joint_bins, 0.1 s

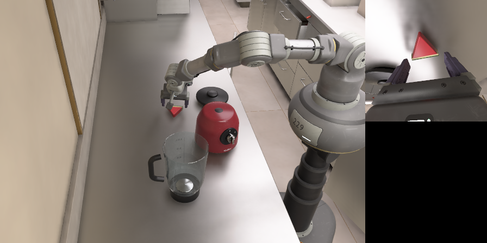R joints 11 77 -44 71 28 41 77, 479 -427 33, -19 -38 -91, 85 -53 4, 88. Torso joints 281. Camera 1054 626 918, -39 -67 -64, -87 50 1

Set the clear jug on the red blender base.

122 120 125 137 130 125 118 130 129
